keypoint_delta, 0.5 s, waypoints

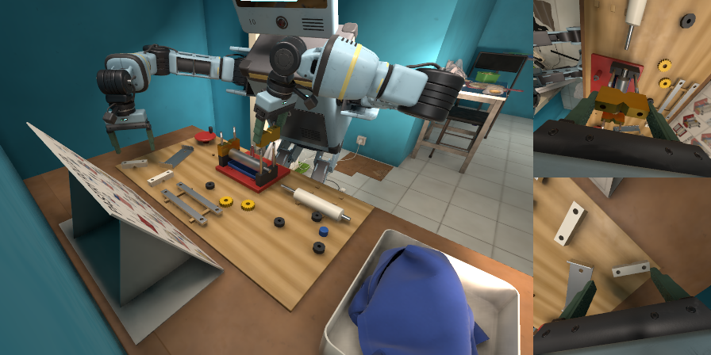R -426 389 748, 1 100 -1, -97 1 -25, 95. L 10 284 646, -19 97 18, -66 1 -75, 80. Base. Camera 470, 1 55 83, 100 -2 0

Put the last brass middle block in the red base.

R482516498498500500497498505 L501499500508499511489500488 B500500500
